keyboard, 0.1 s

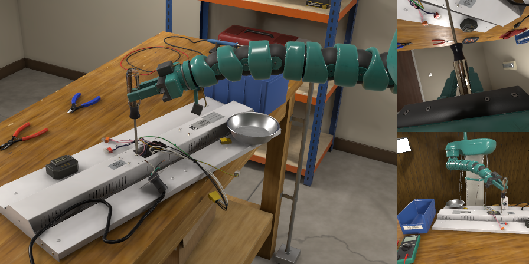R -134 586 1221, -92 38 5, -5 -1 -100, 25. Camera 808, 2 49 87, 100 -3 0

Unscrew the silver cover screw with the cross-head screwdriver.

> d1 w1 q2 x25
